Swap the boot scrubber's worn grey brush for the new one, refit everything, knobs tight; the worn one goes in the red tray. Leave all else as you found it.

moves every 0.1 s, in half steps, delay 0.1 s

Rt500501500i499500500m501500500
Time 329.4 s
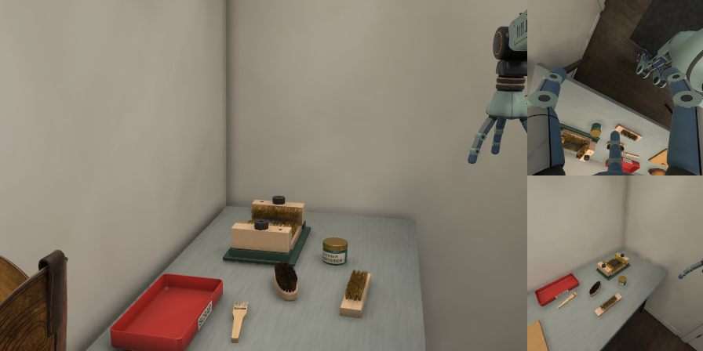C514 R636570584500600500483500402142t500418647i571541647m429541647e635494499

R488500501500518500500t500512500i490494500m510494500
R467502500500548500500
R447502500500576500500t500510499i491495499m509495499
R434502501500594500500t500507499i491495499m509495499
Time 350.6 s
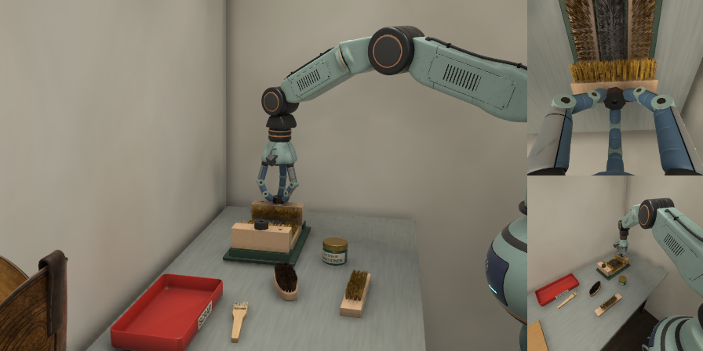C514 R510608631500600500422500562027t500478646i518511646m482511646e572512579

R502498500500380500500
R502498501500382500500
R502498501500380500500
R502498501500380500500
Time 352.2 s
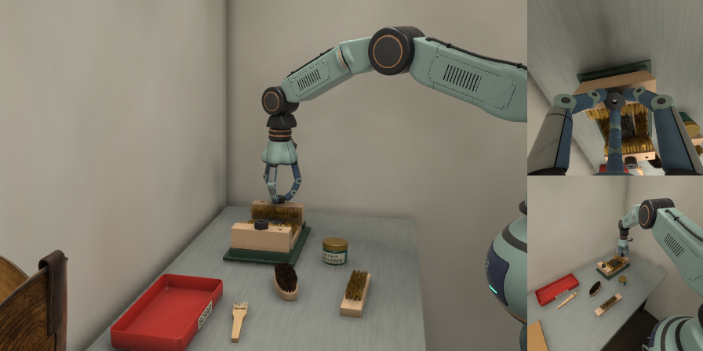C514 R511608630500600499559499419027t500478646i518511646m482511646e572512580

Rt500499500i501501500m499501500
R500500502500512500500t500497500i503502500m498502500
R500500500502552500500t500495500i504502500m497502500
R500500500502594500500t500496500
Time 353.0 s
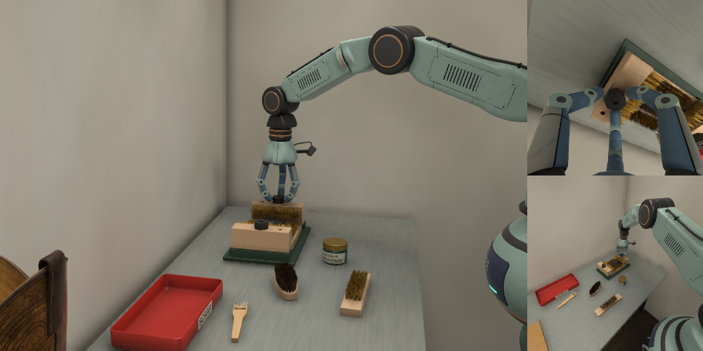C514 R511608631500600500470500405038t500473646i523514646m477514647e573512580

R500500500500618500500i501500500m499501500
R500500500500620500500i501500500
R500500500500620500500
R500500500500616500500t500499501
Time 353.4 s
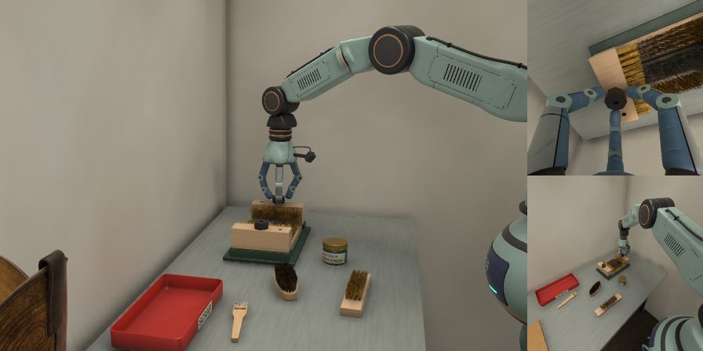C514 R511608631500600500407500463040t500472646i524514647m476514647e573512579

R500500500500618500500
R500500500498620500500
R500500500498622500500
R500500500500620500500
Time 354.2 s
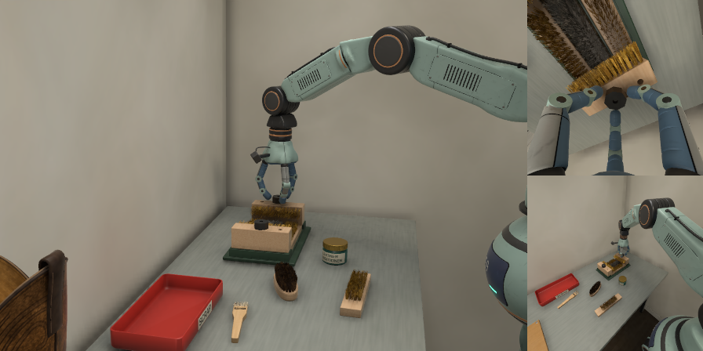C514 R511608631500600500484500599041t500471647i525514647m476515647e573512580

R500500500500618500500
R500500500500618500500
R500500500500620500500
R500500500500618500500
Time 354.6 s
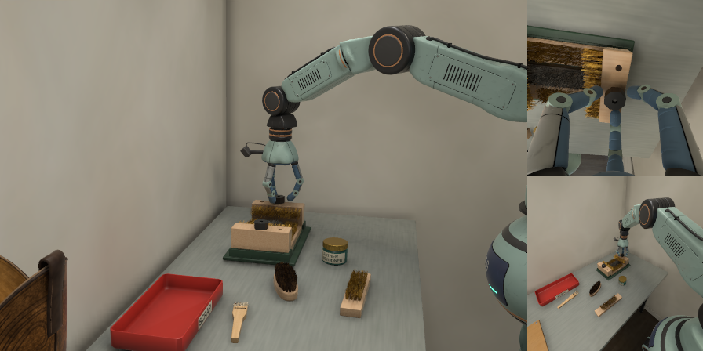C514 R511608631500600500566501575041t500471647i525514647m476515647e573512580

R500500500500618500500
R500500500500616500500
R500500500500620500500
R500500500500612500500
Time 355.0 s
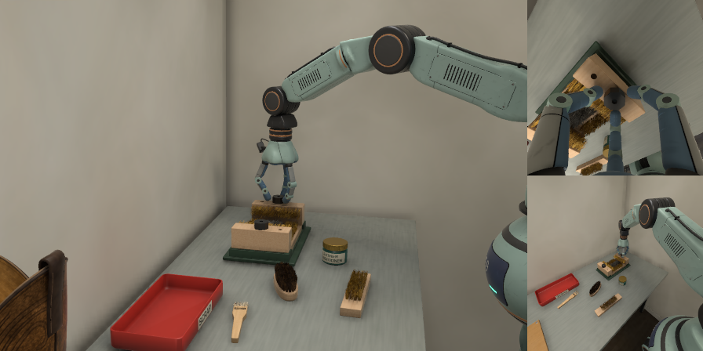C514 R511608631499600500600501497041t500471647i525514647m476515647e573512580

R500500500500570500500
R500500500500524500500
hold
hold
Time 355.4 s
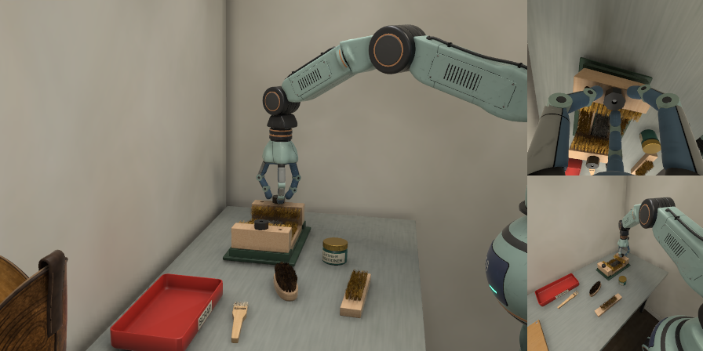C514 R511608631499600500590501455041t500471647i525514647m476515647e573512580

Rt500506500i496498500m505497500
R498500500500498500500
Rt500506500i496498500m505497500
R500500500500488498500t500506500i496497500m505497500
R500500500500448500500t500501499i496497500m501499499
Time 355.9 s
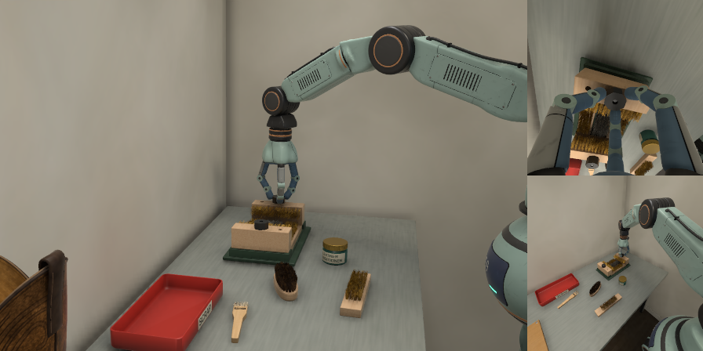C514 R511608631499600500590500457032t500477647i521512647m479512647e573512580

R500500500500406500500i496497500
R502500500500386500500t500505498i497498498m506497497
R500500500500382500500t500510497i493496496m512494496
R500500500500380500500t500514495i488493493m516492493
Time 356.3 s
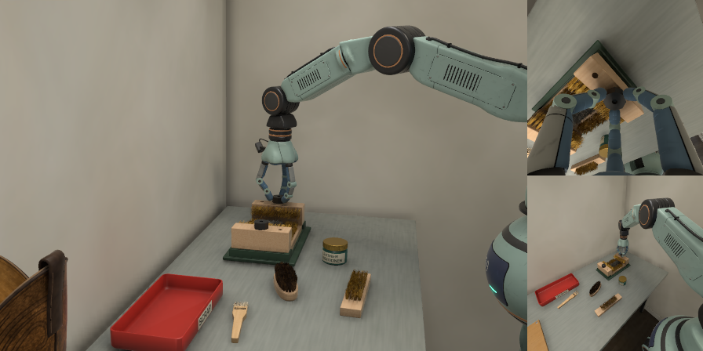C514 R511608631500600500593500536028t500478647i519511646m480511647e572512580

R500500500500382500500t500514495i487491493m517492493
R500500502500380500500t500513495
R500500502500380500500
R500500502500382500500
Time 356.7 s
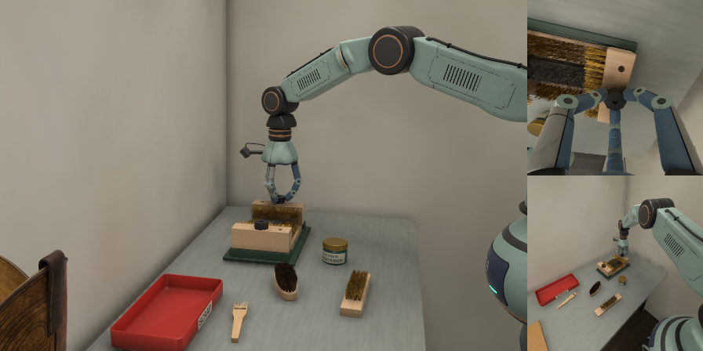C514 R511608630500600500542500591027t500479647i518511646m481511647e572512580

R500500502500382500500
R500500502500382500500
R500500500500380500500
R500500500500382500500
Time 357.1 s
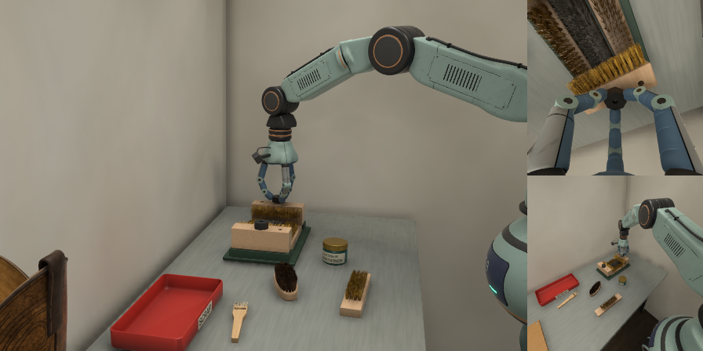C514 R511608631500600500456500590027t500479647i519511646m481511647e572512580

R500500500500382500500
R500500500500382500500
R500500500500380500500
R500500500500382500500
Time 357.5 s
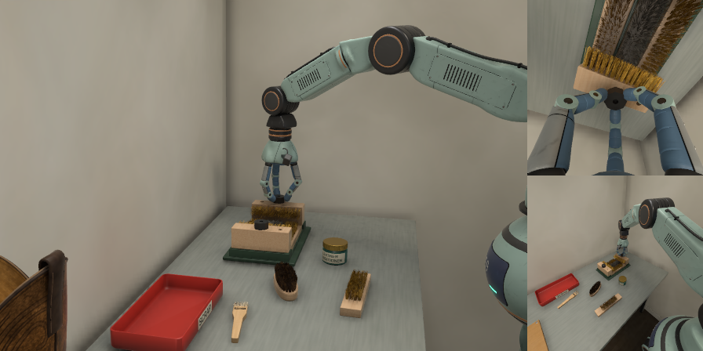C514 R511608631500600500403500523027t500479647i519511646m481511647e572512579

R500500500500380500500
R500500500500382500500
R500500500500380500500
R500500500500382500500
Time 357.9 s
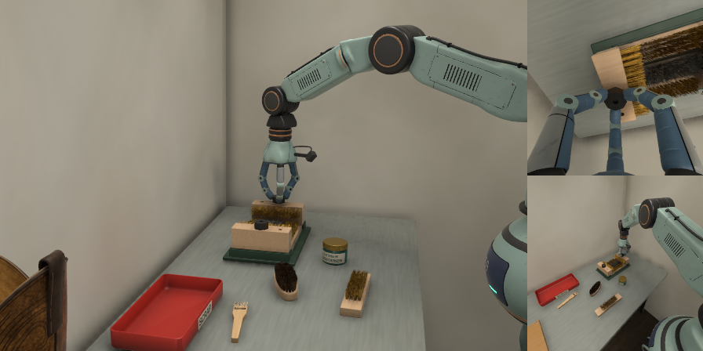C514 R511608631500600500421500438027t500479647i519511646m481511647e573512579

R500500500500382500500
R500500500500382500500
R500500500500382500500
R502498500500382500500
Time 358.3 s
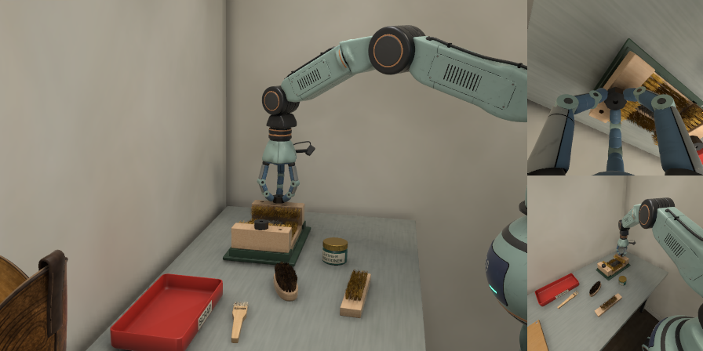C514 R511608631500600500498500400027t500479647i519511646m481511647e573512580

R502498500500388500500
R500500500500430500500
R502500500500474500500
Rt500511496i489491494m513492494
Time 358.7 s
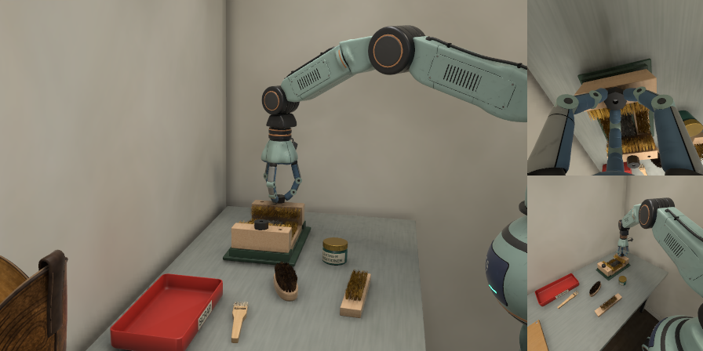C514 R511608631500600500558500419027t500479647i519511646m481511647e573512580

Rt500510496i491492495m512493495
Rt500508497i492494496m510495496
R500500502500502500500t500503499i497498499m503498499
Rt500499500i501501500m499501500
R500500500500504500500t500497500i503502500m498501500
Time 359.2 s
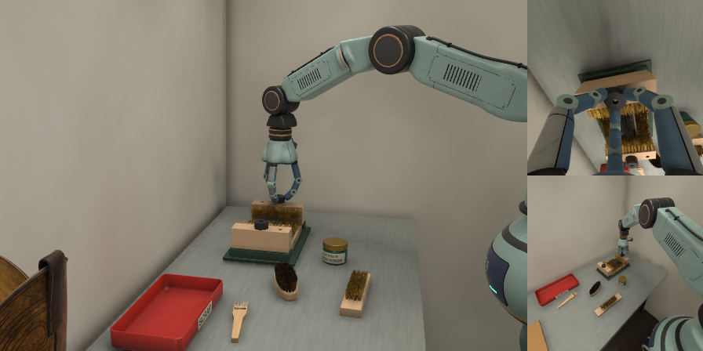C514 R511607631499600500558500419029t500479647i519512646m480512647e573512580

R500500500500510500500t500495500i504502500m496502500
R500500500500544498500t500493499i506503500m495503499
R500500500500580498500t500495499i503501500m497502499
R500500500500596500500
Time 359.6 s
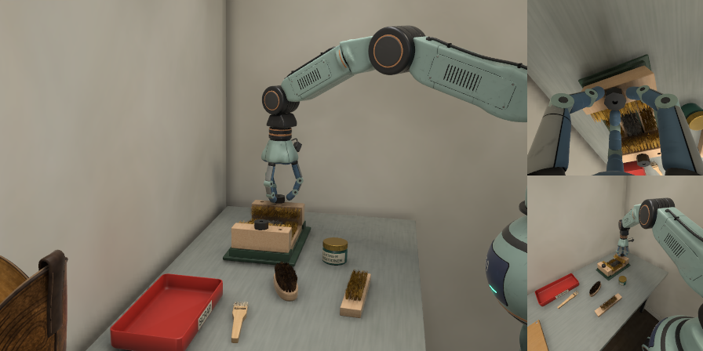C514 R511607631500600499538499408040t500472647i524514646m476514647e573512580

R500500500500600500500
R500500500500600500500t500501500
R500500500500602500500
R500500500500600500500
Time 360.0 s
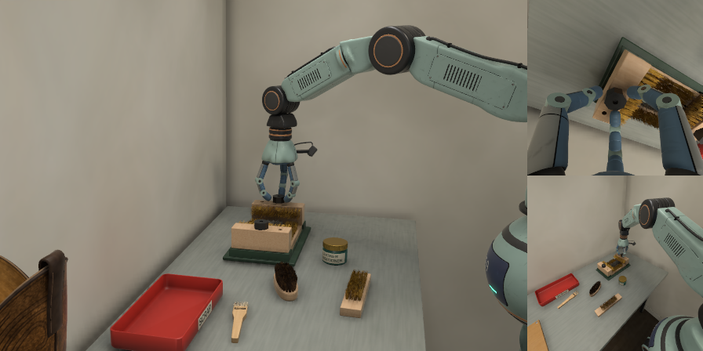C514 R511608631500600500465500406041t500471646i524514646m475514646e573512580

R500500500500600500500
R500500500500602500500
R500500500500598500500
R500500500500598500500
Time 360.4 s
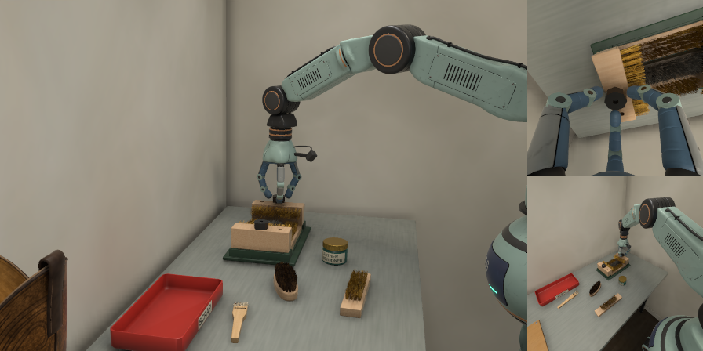C514 R511607631499600500410500456041t500472646i524514646m475514646e573512579

R500500500500592500500
R500500500498558500500
R500500500498522500500
hold
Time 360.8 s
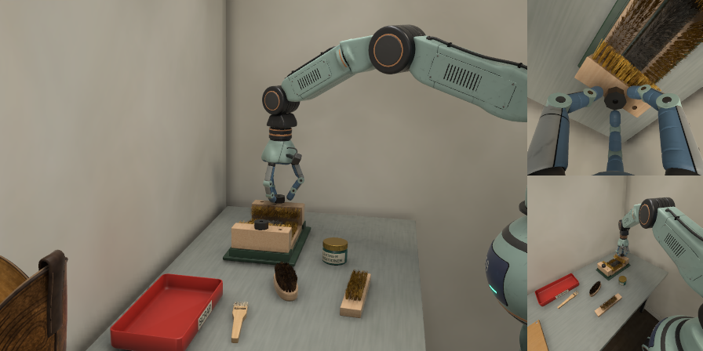C514 R511607631499600500400499507041t500472646i524514646m475514646e573512580

hold
R500500500500498500500t500504500i496498500m504498500
R500500500500496500500
Rt500504500i496498500m504498500
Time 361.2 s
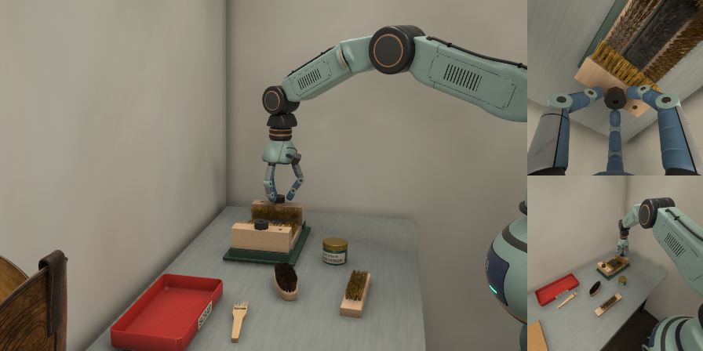C514 R511607631499600500400499507037t500474646i523513646m477514646e573512580

R500500500500490500500t500504500i496498500m504498500
R500500500500456500500t500504500i496497500m504498500
R500500500500420500500t500504500i501500500m504497500
R500500500502404500500t500501500i499498500m501499500
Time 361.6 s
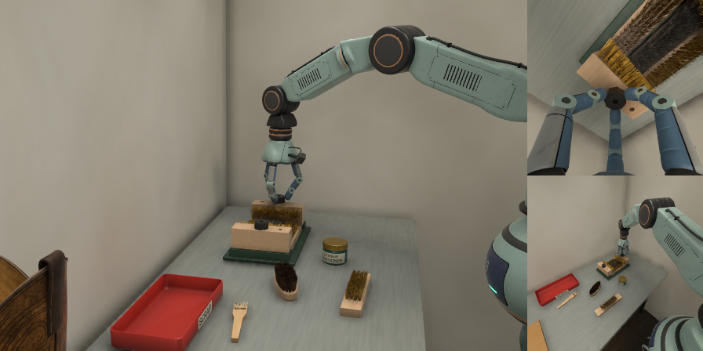C514 R511607631499600500401499485030t500478647i520513647m480512647e573512580

R500500500502400500500t500504498i493495497m506497497
R500500500500398500500t500508496i487491494m511494494
R500500500500398500500t500511495i485490492m514492493
R500500502500400500500i487491493
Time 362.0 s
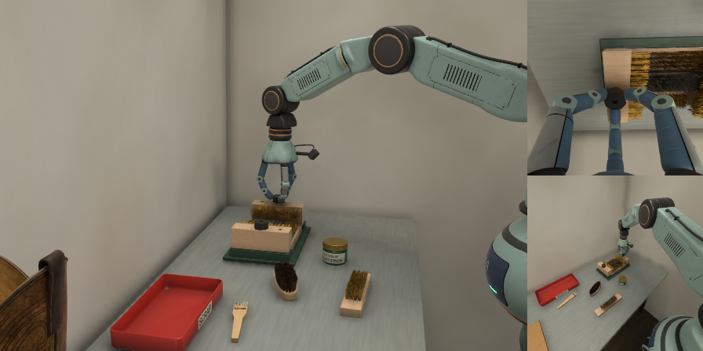C514 R511607631500600500438500421028t500479646i519512647m481511646e573512580

R500500500500400500500
R500500500500400500500
R500500502500400500500
R500500502500402500500
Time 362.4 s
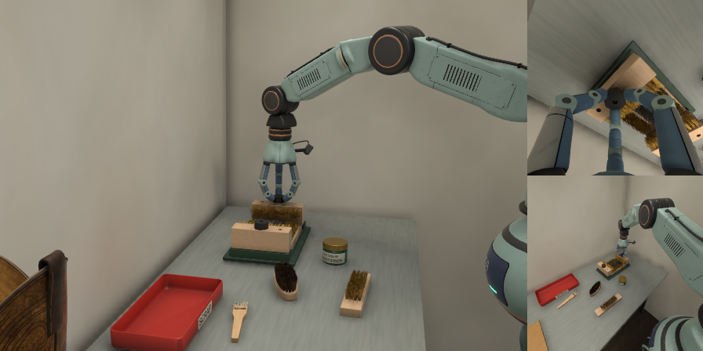C514 R511608631500600499509499400027t500479646i518512646m481511646e572512580

R500498500500408502500
R500496500500442502500
R500494500500476500500
Rt500508497i490492495m511494495
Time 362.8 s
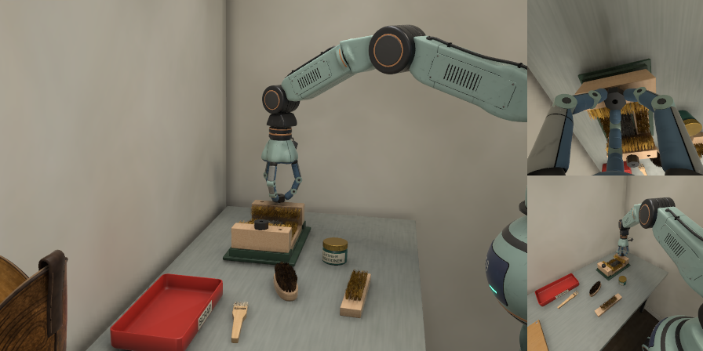C514 R511607631499600500558500419027t500479646i518512646m482511646e573512580

Rt500507497i492493496m509495496
hold
Rm508495496
R500496500
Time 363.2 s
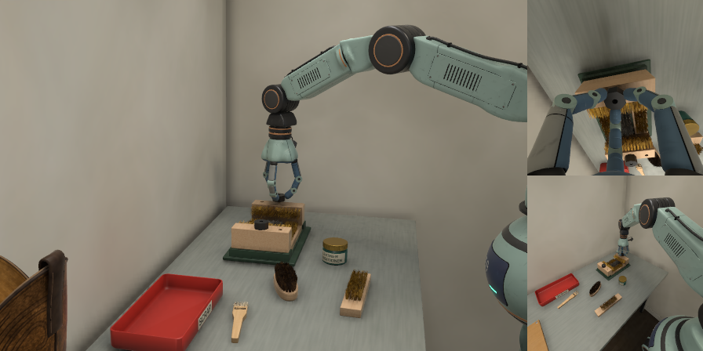C514 R511607631500600499559500419027t500478646i519511646m482511646e573512580

R500480500500502500500
R502466501500510500500
R508464508500532500500
R516472515500558500500
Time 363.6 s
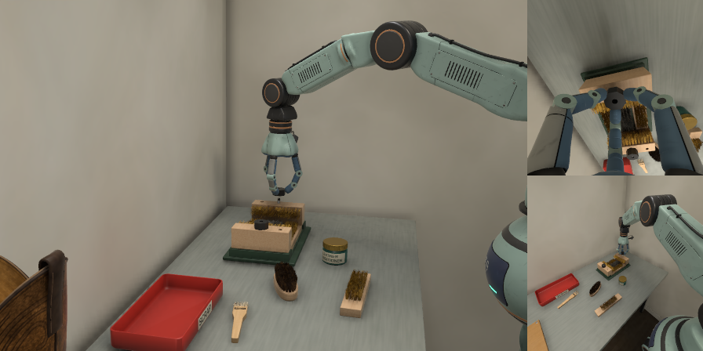C514 R511602631500600500554500416027t500478646i519511646m482511646e573510579

R528486524500582500500
R538502532500594498500t500509497i489493495m510493496
R541510535500600498500t500510496i487492494m511492495
R540514538500602500500t500511495m512492494
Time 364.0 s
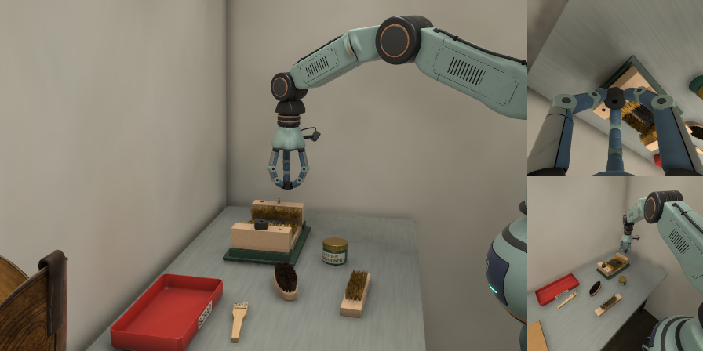C514 R517600637500600500494500400027t500478646i519511646m482511646e576507581

R536522532500600500500
R536530530500600500500
R531536526500600500500
R528540524500602500500
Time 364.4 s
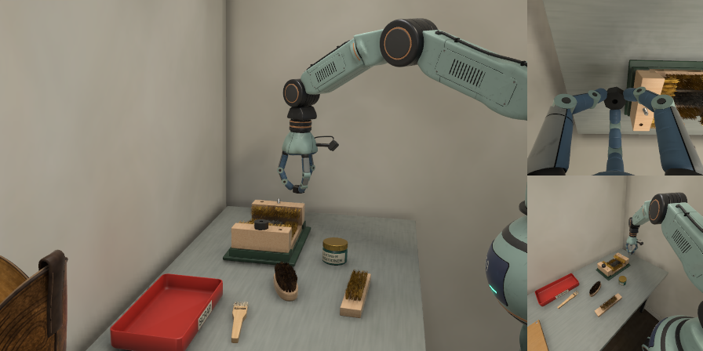C514 R525605644499600500427499431027t500478646i519511646m482511646e580508586

R521546520500602500500
R516550515500600498500
R511554512500602500500
R508554506500600500500
